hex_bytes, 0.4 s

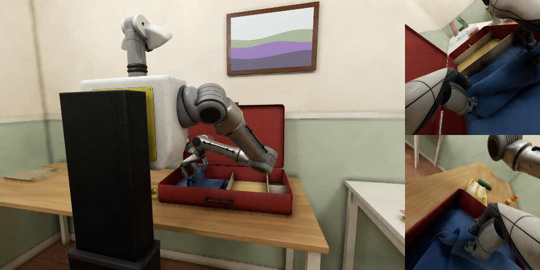R -84 411 1154, 5 100 -2, -96 5 26, 6, tips 15 27 134, 24 48 133, 8 50 135, -12 51 131. L -31 414 1335, 4 100 -1, -97 4 26, 3, tips 19 -54 130, 25 -74 135, 7 -73 134, -11 -70 130. Base. Camera 509, 0 14 99, 100 2 0

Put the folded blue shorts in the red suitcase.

7FB9148EC800800800FFF8008008008008008008008008008008008007EF9068F2800800800FFF800800800800800800800800800800800800800800800
